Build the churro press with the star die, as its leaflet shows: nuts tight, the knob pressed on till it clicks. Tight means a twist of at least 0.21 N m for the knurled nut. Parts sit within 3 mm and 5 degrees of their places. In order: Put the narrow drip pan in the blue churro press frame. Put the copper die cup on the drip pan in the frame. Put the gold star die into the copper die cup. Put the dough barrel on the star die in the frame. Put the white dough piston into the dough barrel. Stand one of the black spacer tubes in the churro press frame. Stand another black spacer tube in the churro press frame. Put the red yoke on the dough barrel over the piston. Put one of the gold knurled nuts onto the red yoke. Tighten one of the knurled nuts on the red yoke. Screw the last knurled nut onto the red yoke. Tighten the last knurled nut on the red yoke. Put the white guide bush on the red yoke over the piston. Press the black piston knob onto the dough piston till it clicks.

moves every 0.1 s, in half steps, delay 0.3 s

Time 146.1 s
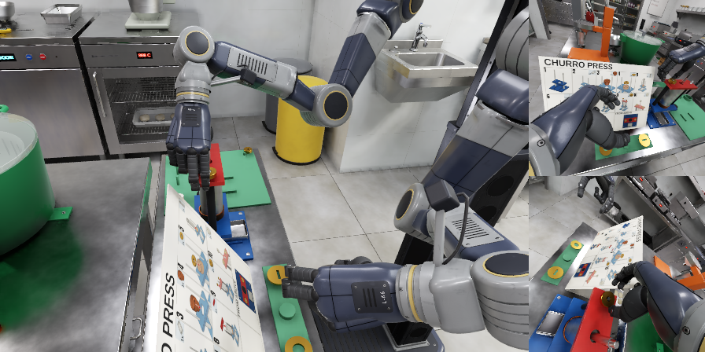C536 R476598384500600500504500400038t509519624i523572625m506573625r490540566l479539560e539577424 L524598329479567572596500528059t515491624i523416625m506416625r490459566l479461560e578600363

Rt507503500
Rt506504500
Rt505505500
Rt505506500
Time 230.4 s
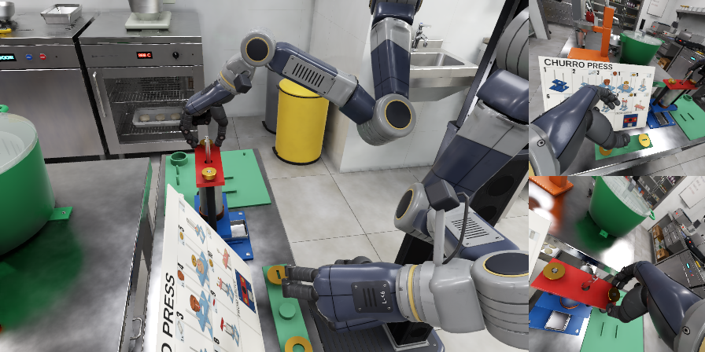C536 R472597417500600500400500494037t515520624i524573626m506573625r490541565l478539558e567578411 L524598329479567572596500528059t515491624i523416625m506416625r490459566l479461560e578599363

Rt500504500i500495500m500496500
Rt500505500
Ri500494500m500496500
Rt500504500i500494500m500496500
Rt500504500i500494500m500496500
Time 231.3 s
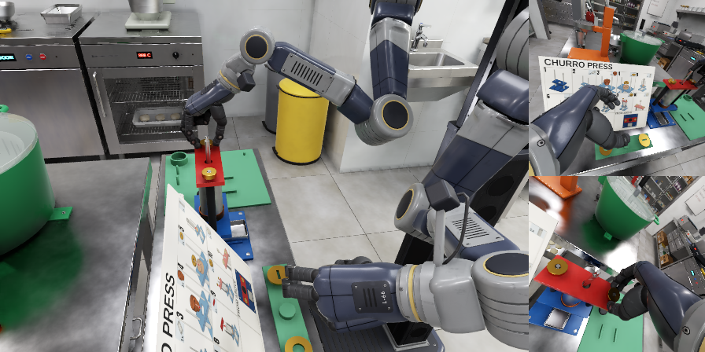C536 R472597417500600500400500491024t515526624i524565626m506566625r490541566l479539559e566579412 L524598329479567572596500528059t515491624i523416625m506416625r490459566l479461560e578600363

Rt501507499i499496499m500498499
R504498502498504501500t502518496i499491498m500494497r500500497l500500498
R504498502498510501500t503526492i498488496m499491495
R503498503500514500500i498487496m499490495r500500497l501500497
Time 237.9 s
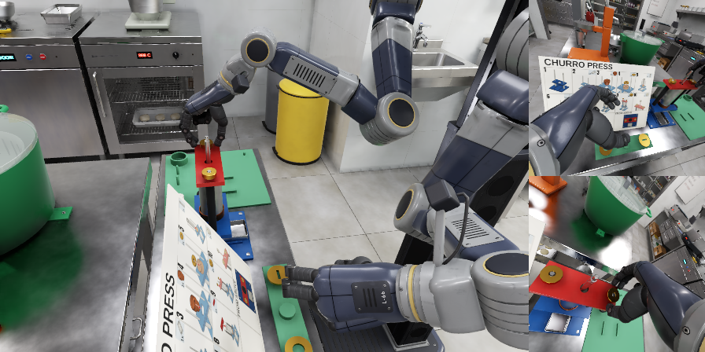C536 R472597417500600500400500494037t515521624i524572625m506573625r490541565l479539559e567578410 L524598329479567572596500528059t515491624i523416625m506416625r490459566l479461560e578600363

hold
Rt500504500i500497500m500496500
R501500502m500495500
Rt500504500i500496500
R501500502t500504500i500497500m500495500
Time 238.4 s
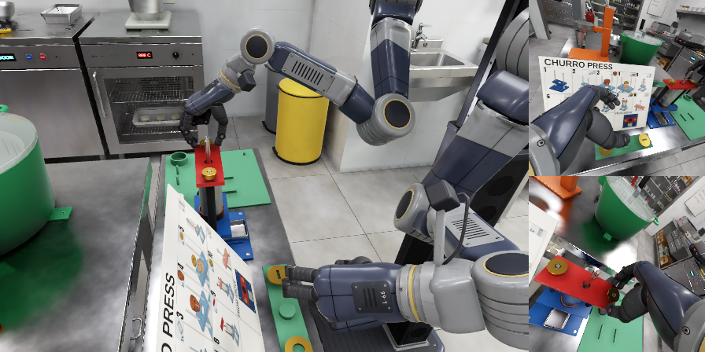C536 R472597417500600500400500490036t515521624i524572625m506573625r490540566l479539559e567578410 L524598329479567572596500528059t515491624i523416625m506416625r490459566l479461560e578600363

Ri500496500m500495500
Rt500499500m500495500
R501500502499502498500i500496500m500495500
Ri500496500m500501500
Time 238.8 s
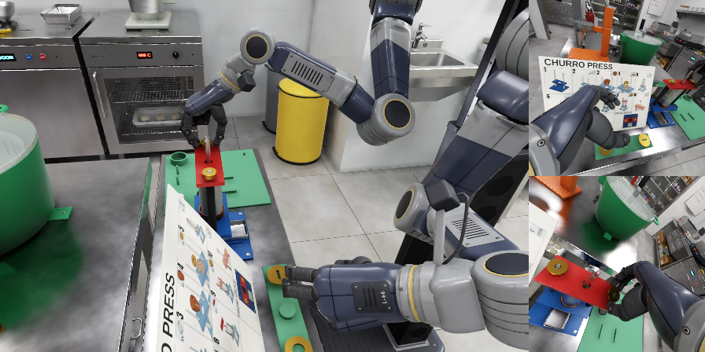C536 R472597417500600500400500491028t515524624i524568625m506567625r490540566l479539559e567578410 L524598329479567572596500528059t515491624i523416625m506416625r490459566l479461560e578600363

hold
Rt500501500i500501500m500499499
R504498502500502500500t501513498i499496499m500492498r500500499l500500499
R503498503500510500500t502520495i498492497m499488496r500500497l501500497
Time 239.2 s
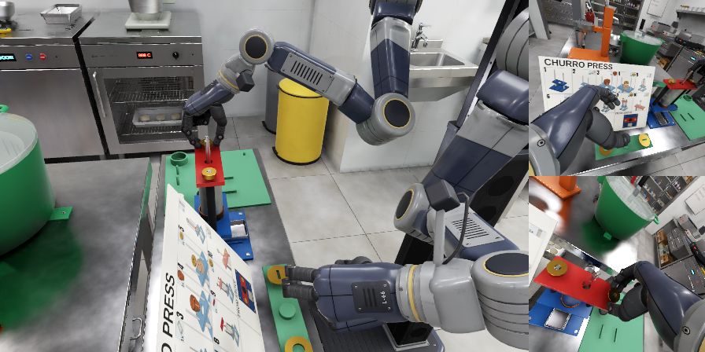C536 R471598416501600500400500491026t515523624i524564625m506564626r490540566l479539559e567577410 L524598329479567572596500528059t515491624i523416625m506416625r490459566l479461560e578600363

R503498503500516500500t502517496m499490497
R503498503501520502500t502519494i499491497m499489495r500500497
R501498504501522502500t503521493i499490497m500487494r500500497l501501497e508490491
R501498504500524500500t504525491i498489496m500485493
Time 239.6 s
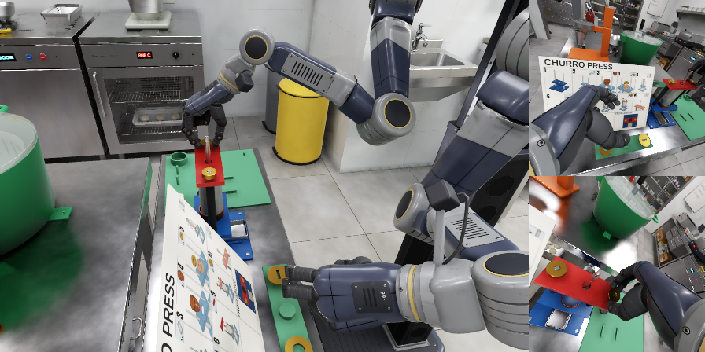C536 R472598416501600500400501496022t515527624i524563625m506564625r490540564l479539558e567577410 L524598329479567572596500528059t515491624i523416625m506416625r490459566l479461560e578600363

R501498504498522501500t505528490i497488496m499484493r500500497
R501498504498514501500t507531488i497487495m498482492r500501497l500500498
Rl500500498
Rr500501497
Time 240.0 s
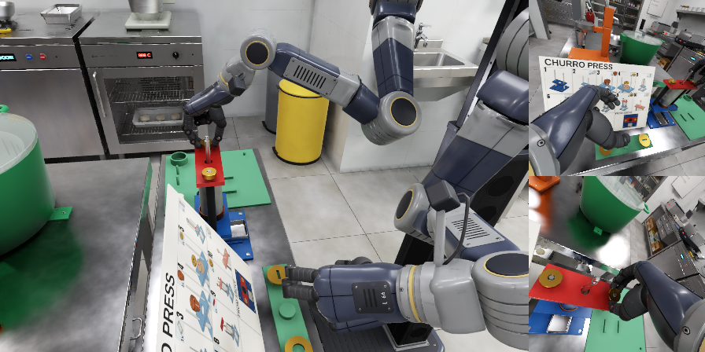C536 R472598416500600500401500513020t512527624i524562624m507564625r490540561l479540554e569576408 L524598329479567572596500528059t515491624i523416625m506416625r490459566l479461560e578600363

Rt509530488i497487495l500501499
R502498506500504500500
R502498506500518500500
R501496504500534500500t509530488i497486495r500501499l500501499
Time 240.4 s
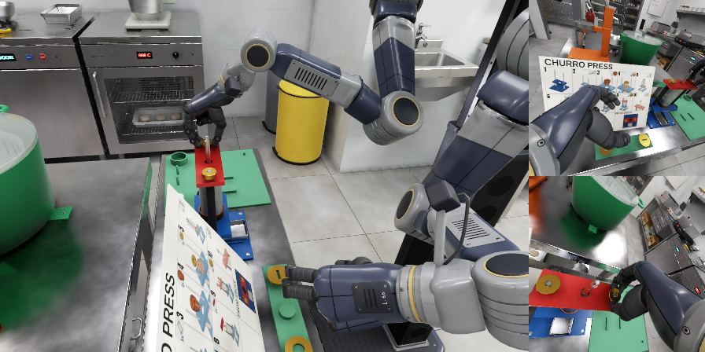C536 R472598416500600499401500516019t511528624i524562624m504562625r490541557l479540552e569576408 L524598329479567572596500528059t515491624i523416625m506416625r490459566l479461560e578600363

R501496507500540500500
R501496507500540500500
R502496506500526500500t513530488r499501499
hold
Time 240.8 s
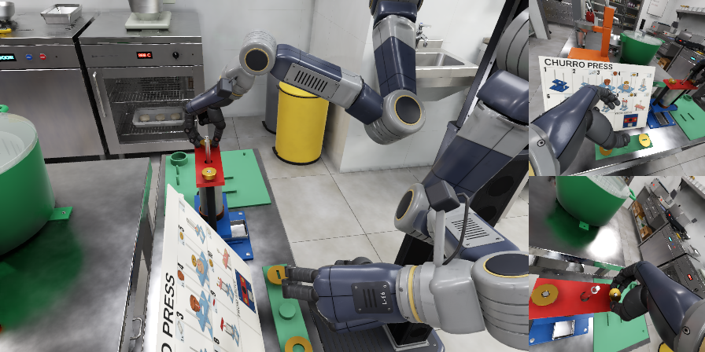C536 R472598416500600499407500536018t509528623i524562625m504562625r490542557l478541551e570574407 L524598328479567572596500528059t515491624i523416625m506416625r490459566l479461560e578600363

hold
R501498502500518500500t514530488i497485495m501486493
R501498502500536500500
R501496502500542500500
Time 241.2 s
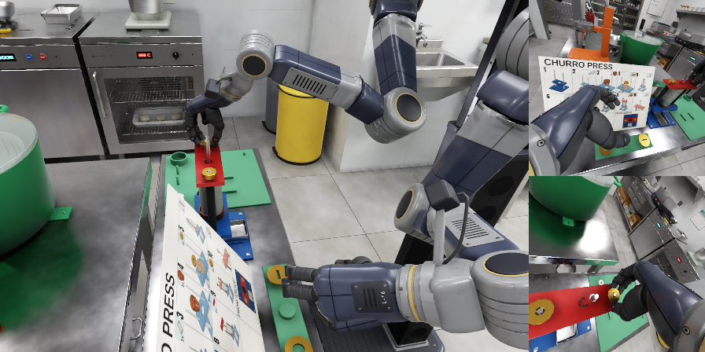C536 R472598417500600500411500546018t509529623i524562624m505560625r489543556l478542551e569573406 L524598329479567572596500528059t515491624i523416625m506416625r490459566l479461560e578600363

R501496502500540500500t516530488e481476484
R501496502500526500500
Rt520531487m498485492
hold
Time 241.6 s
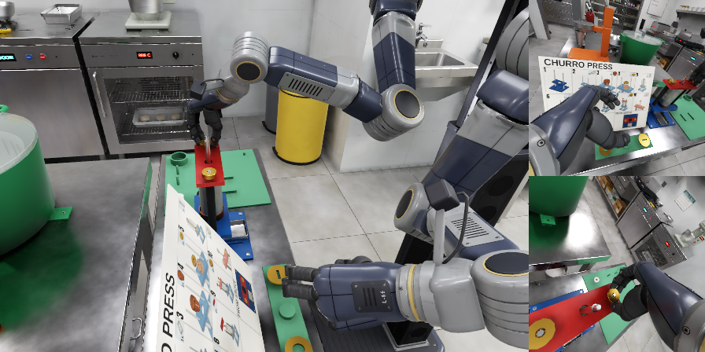C536 R472598417500600500427500568017t507529623i524561625m507561625r489543556l478542551e567570404 L524598329479567572596500528059t515491624i523416625m506416625r490459566l479461560e578600363

Rt521531487m498484492
R501496502499504498500
R501496502499516498500t522531487i497486494
R501498502500528500500
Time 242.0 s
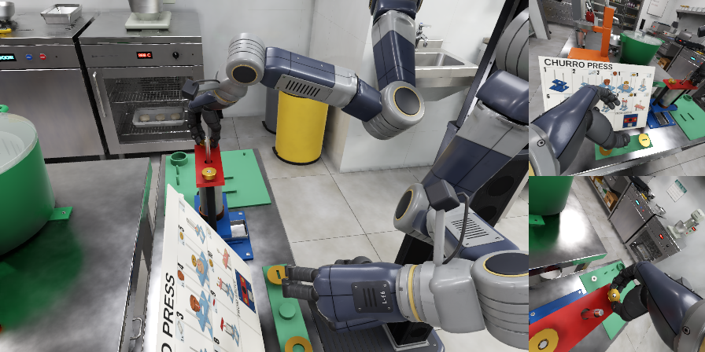C536 R472598417500600500429500571017t507529623i524561625m507561625r489543556l478542551e567569404 L524598329479567572596500528059t515491624i523416625m506416625r490459566l479461560e578600363

R500498500500534500500
R499496498500532500500i496484494m499488494
R496496495498520501500
R493496495498508501500t520530487i496483493m499493496
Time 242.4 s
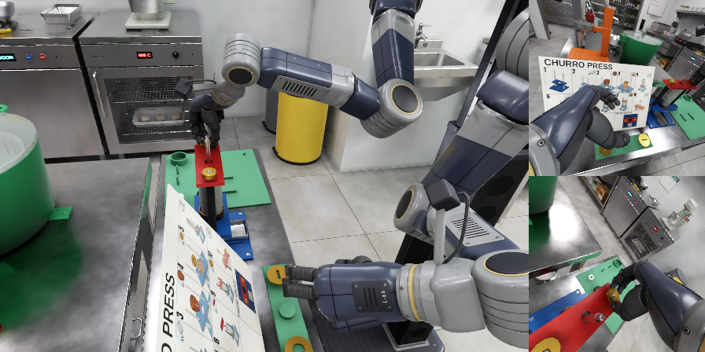C536 R472598418500600500442500581015t508529623i525562625m506557623r489543556l478542551e564568403 L524598329479567571596500528059t515491624i523416625m506416625r490459566l479461560e578600363

hold
hold
R492496494498498501500t513523493i498487495m500495498
R492496494498496501500t506508499i500496499m500498500
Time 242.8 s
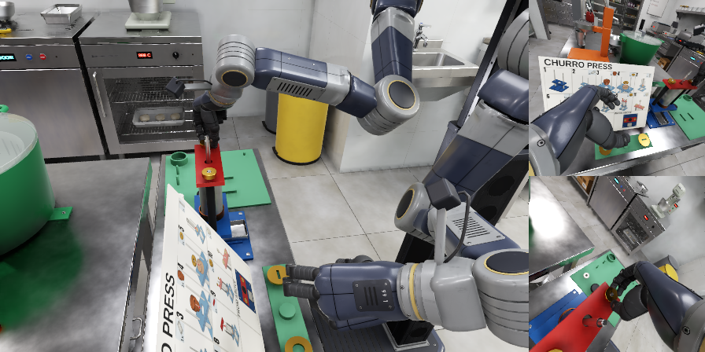C536 R473598418501600500449500586013t509530623i523562625m506555622r489543556l478542551e562566403 L524598329479567571596500528059t515491624i523416625m506416625r490459566l479461560e578600363

R492496494498490501500t500499500i501501500m500501500
R493496495498482501500t501498500i501502500m500502500
R495498494498462501500t502497500i500503500m500504500e521510503
R498498494500444500500t503497500i500504500m500504500
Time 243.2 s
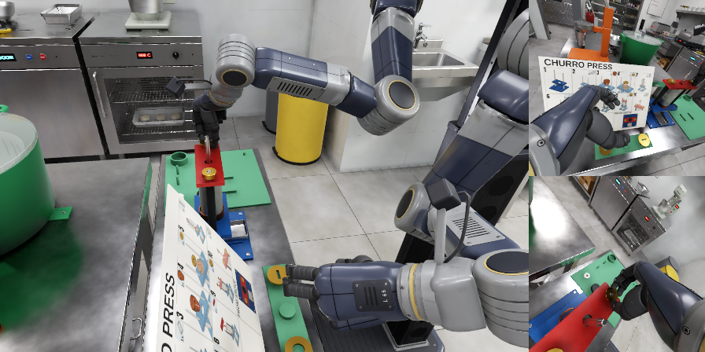C536 R473598418501600500446501584015t507529623i523563625m505556623r489543556l478542551e563567403 L524598329479567571596500528059t515491624i523416625m506416625r490459566l479461560e578600363

R500498497500442500500t506493500i500509500m501513501r500498504l500500503
R500500497500446500500t508493500i501507500m501515501r500499504l500499503
R503500500500450500500t507495501m501513502r500498507l501498506
R503500503498458501500t503499501m500504501l500499504
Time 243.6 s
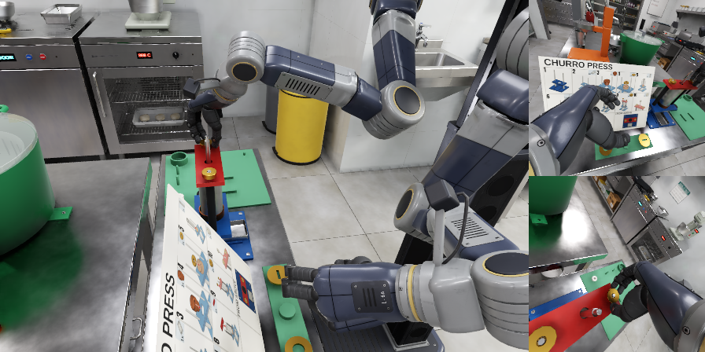C536 R472597417501600500420501560026t509524623i523568625m505563623r489542557l478541551e567570404 L524598329479567572596500528059t515491624i523416625m506416625r490459566l479461560e578600363

R501500504498474501500t500501501r500500504l500500503
R503498503m500498500r500500502l500500502
Rr500500502
Rt500501500
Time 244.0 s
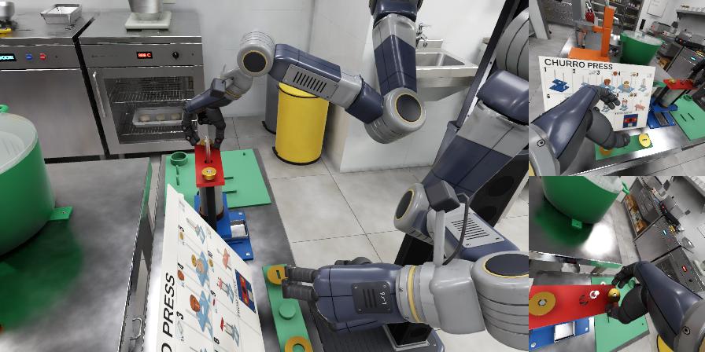C536 R471598417500600499406500534039t515519624i524572625m506574625r490540563l478540557e569574407 L524598329479567572596500528059t515491624i523416625m506416625r490459566l479461560e578600363

Rt500505500i500497500m500496500r500500502l501499502
R503500503
Rt500505500i500497500m500495500
Rt500505500i500497500m500495500
R501500502i500497500
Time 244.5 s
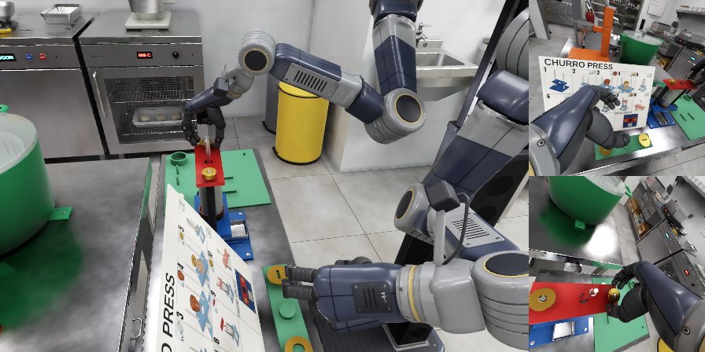C536 R472597416500600499406500533034t515522624i524571625m506571625r490540566l478539559e570574407 L524598329479567572596500528059t515491624i523416625m506416625r490459566l479461560e578600363

Rt500499500i500497501m500495500
R501500502501502502500i500497500m500495500
Ri500496500e500494494
Ri500495500m500501500
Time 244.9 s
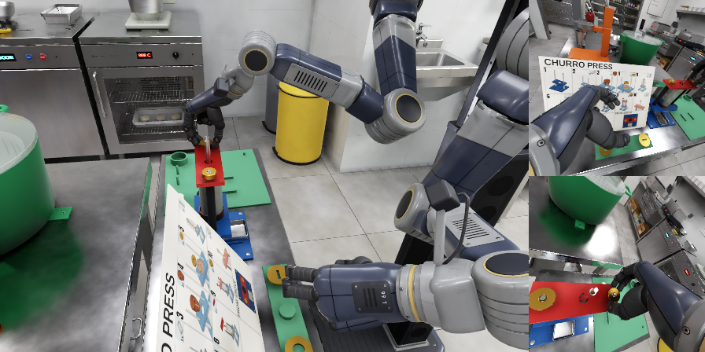C536 R472598416500600499406501534026t515526625i524568625m506566625r490540566l479539560e570574407 L524598329479567572596500528059t515491624i523416625m506416625r490459566l479461560e578600363

Rm500501500
Rt501508499i499498500m500496499r500500499l500500499
R503498503500502500500t502520495i498493497m500490496r500500497l500500498
R503498503500504500500t502526492i498489496m499487495l501500497
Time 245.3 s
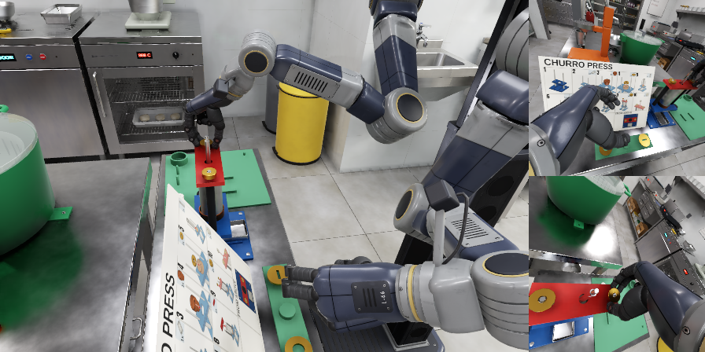C536 R472598417500600500406500534025t515524625i524564626m506564625r490540566l479539560e570573406 L524598329479567572596500528059t515491624i523416625m506416625r490459566l479461560e578600363

R501498502500514500500t502524492r500500497
R501498502500526500500t503524492i498488496m499487495r500500497l501501497
R501498502500534500500i498488496
R500498503500534500500t505525492i498487496r500500497l501500498
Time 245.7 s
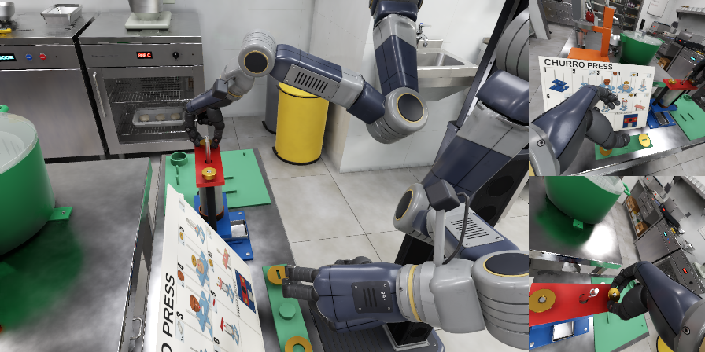C536 R472598417500600500407500536021t515527624i523564625m506562625r490540564l479539558e570573406 L524598329479567572596500528059t515491624i523416625m506416625r490459566l479461560e578600363

R500498503500520500500t508528490i498486495m500484493r500500497l500500498
Rt510532488i498486495m499483492l500500498
R503496503498502501500t511533487i498486495m499482492r500501497l500500498
Rt512533487l500501498
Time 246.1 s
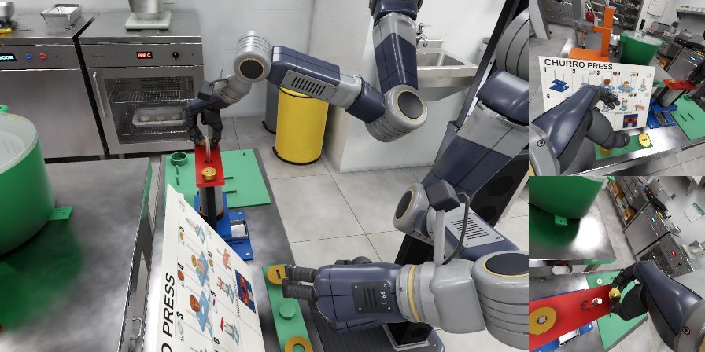C536 R472598416500600500417500556020t510528624i524562625m506563625r490540561l479540555e569571405 L524598329479567572596500528059t515491624i523416625m506416625r490459566l479461560e578600363

R500498503m500482491r500501498
R501498502500502500500
R501498502500512500500
R498498501500524500500t513533486i496486494r500501499l500501499
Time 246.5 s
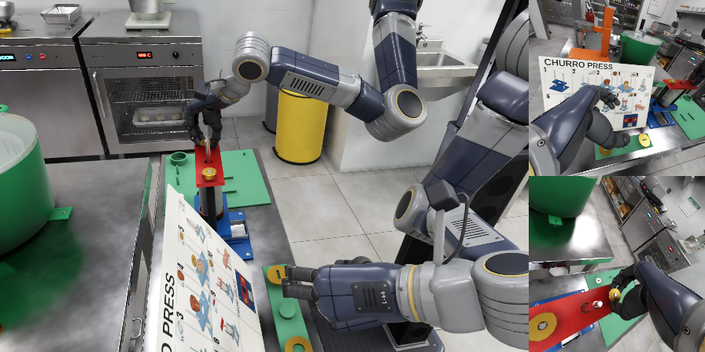C536 R472598416500600500418500558019t510528624i525561625m506562625r490541558l479540552e568571405 L524598329479567572596500528059t515491624i523416625m506416625r490459566l479461560e578600363

R498498501500528500500
R498498501500526500500
R500496500500518500500t517534486m497481491r500501499
R501496502
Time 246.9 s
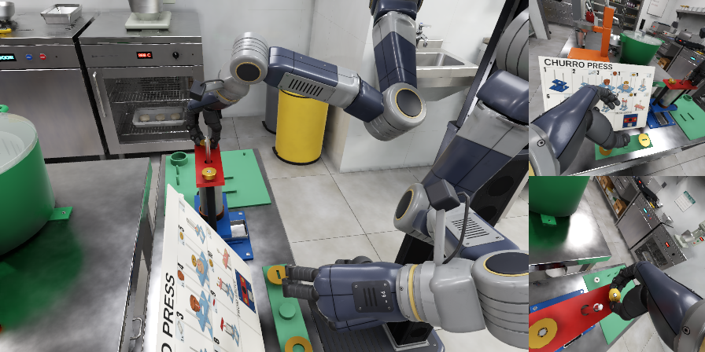C536 R472598416500600500424500565019t509528624i525561625m508563625r490541557l478541552e567570404 L524598329479567572596500528059t515491624i523416625m506416625r490459566l479461560e578600363

Rt520535485i498488495m497480490
hold
Rt521535485
R498498501498512501500
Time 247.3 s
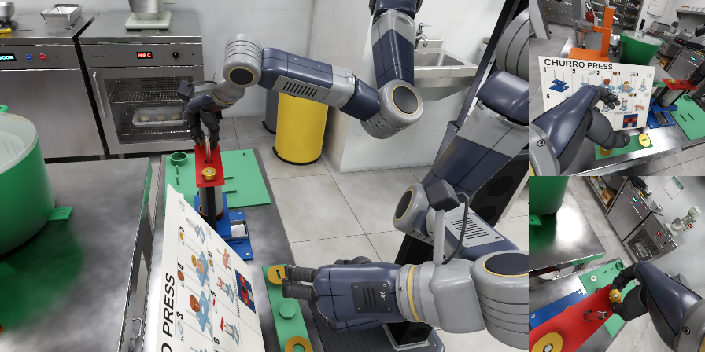C536 R471598416500600501432500573019t507528623i523560624m507563625r490543556l478541551e565569403 L524598329479567572596500528059t515491624i523416625m506416625r490459566l479461560e578600363

R497498500498522501500t522535485i497487495e484480490
R497496500500526500500
R494496500500524500500
R494498500498516501500
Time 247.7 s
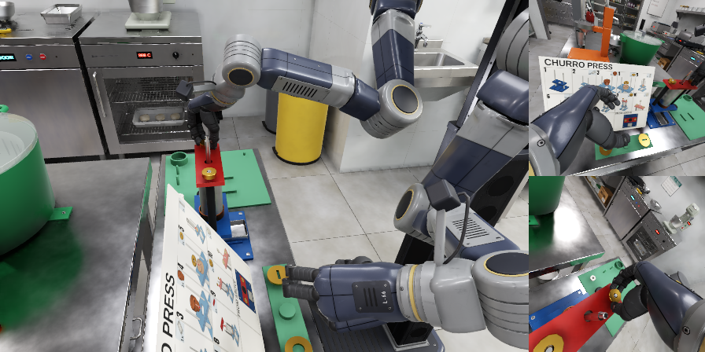C536 R471598416500600500436500576018t507528623i524560624m506563625r490543556l478541551e565569403 L524598329479567572596500528059t515491624i523416625m506416625r490459566l479461560e578600363

hold
hold
Rt515527492i498491497m499485493
Rt507510498i499497499m500495498
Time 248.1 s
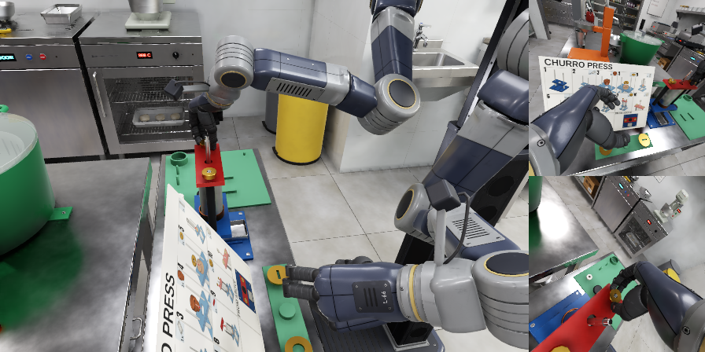C536 R471598416500600500445500584019t507527624i524560624m506563625r490543556l478541551e562566402 L524598329479567572596500528059t515491624i523416625m506416625r490459566l479461560e578600363

R497496500t500499500i500501500m500501500
Rt502498500i500503500m501502500
Rt503497500i500504500m500503500
Rt503497500i500505500m500504500
Rt506494500i500509500m500509499r500500503l500499504
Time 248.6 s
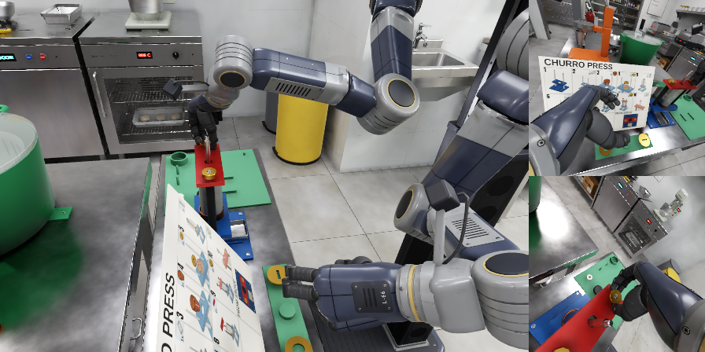C536 R471598416500600500446500584022t504525623i524560624m506564626r490543556l478541551e562565402 L524598329479567572596500528059t515491624i523416625m506416625r490459566l479461560e578600363

Rt506496501i500508501m500507500r500499504l500499503
Rt506498501i500506501r500498507l501498506
Rt504501501i500503501r500499504l500500503
Rm501500500r500501504l500500503
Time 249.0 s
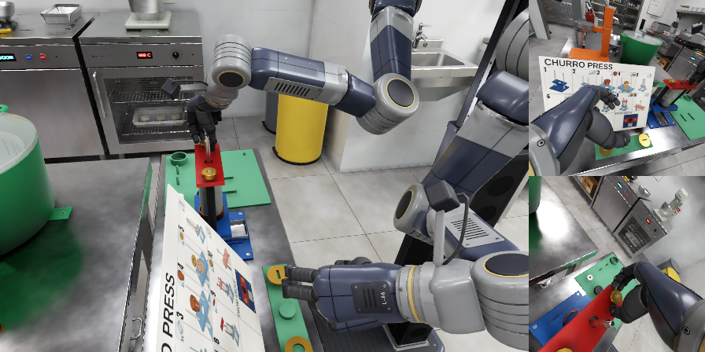C536 R471597416500600500446500584036t511519624i524570624m506572625r490542558l478541553e562565402 L524598329479567572596500528059t515491624i523416625m506416625r490459566l479461560e578600363

Rr500500502l500500502
Rr500500502
hold
R501494502r500499501l501500501
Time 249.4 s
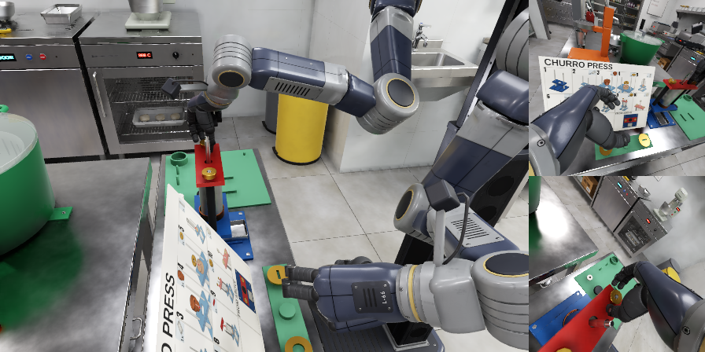C536 R471597416500600500446500584037t514520625i524572625m507573626r490542564l478540558e562565402 L524598329479567572596500528059t515491624i523416625m506416625r490459566l479461560e578600363

R503478503r500499501
R504462505
R515456511499492498500r500500501l500499501
R529458522497484500500
R548476538498474501500
